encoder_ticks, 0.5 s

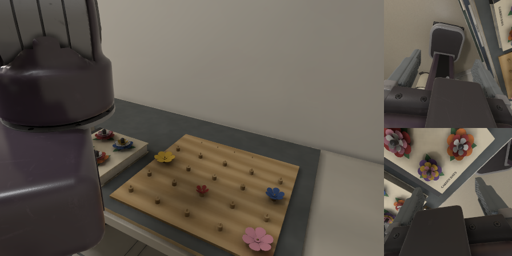R joints -2 29 35 96 0 20 94, 423 -174 153, 0 0 -100, -100 2 0, 94. L joints -29 23 3 124 0 30 29, 349 29 276, 0 0 -100, 0 -100 0, 94. Torso joints 840. Base. Camera -285 -218 469, 82 -36 -44, -39 -92 4
2020,2380,2446,3135,2046,2278,3112,94,1718,2312,2077,3460,2047,2392,2379,94,840,0,0,2048

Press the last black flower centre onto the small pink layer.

1966,2253,2483,3276,2051,2232,3162,94,1719,2313,2077,3458,2047,2392,2379,94,840,0,0,2048
